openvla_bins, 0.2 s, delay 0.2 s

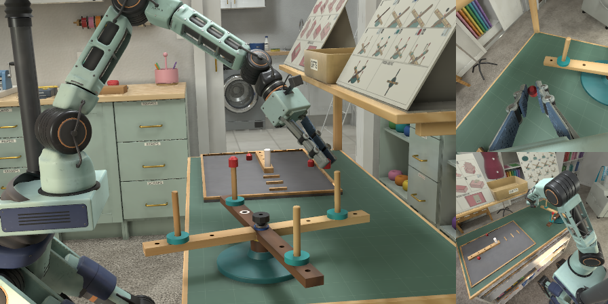R 219 11 1236, 54 78 -32, -69 19 -70, 19. Base. Camera 1204, -4 -97 -22

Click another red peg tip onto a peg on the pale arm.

121 124 93 129 146 130 16 128 128 128
